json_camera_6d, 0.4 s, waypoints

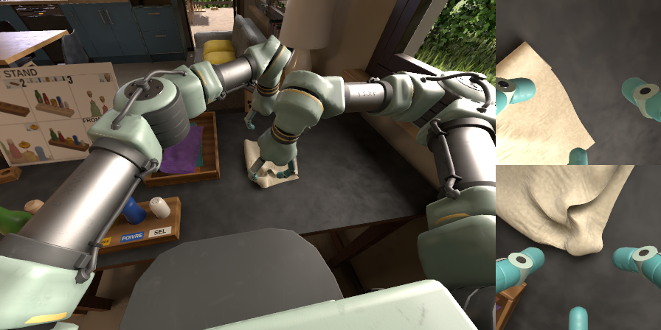R 51 10 507, -16 50 85, 14 86 -49, 65, tips 0 -40 147, 35 20 146, -35 20 146. L 59 -154 633, 4 36 93, 8 -93 36, 81, tips 0 49 147, 42 -24 146, -42 -24 147. Base. Head -10 48. Camera 478, 0 -66 -75
{"right": {"position": [0.051, 0.010, 0.507], "rotation": [0.976, -0.044, 0.213, 0.145, 0.862, -0.485], "gripper": 0.065, "thumb": [0.000, -0.040, 0.147], "index": [0.035, 0.020, 0.146], "middle": [-0.035, 0.020, 0.146]}, "left": {"position": [0.059, -0.154, 0.633], "rotation": [-0.996, -0.059, 0.061, 0.077, -0.931, 0.357], "gripper": 0.081, "thumb": [0.000, 0.049, 0.147], "index": [0.042, -0.024, 0.146], "middle": [-0.042, -0.024, 0.147]}, "base": [0.000, 0.000, 0.000], "head": [-0.174, 0.839]}

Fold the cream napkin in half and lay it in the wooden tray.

{"right": {"position": [0.052, 0.011, 0.505], "rotation": [0.976, -0.037, 0.213, 0.139, 0.862, -0.488], "gripper": 0.065, "thumb": [0.000, -0.040, 0.147], "index": [0.036, 0.021, 0.146], "middle": [-0.035, 0.020, 0.146]}, "left": {"position": [0.067, -0.152, 0.634], "rotation": [-0.996, -0.060, 0.066, 0.080, -0.930, 0.359], "gripper": 0.082, "thumb": [0.000, 0.049, 0.147], "index": [0.042, -0.024, 0.147], "middle": [-0.042, -0.025, 0.147]}, "base": [0.000, 0.000, 0.000], "head": [-0.176, 0.839]}
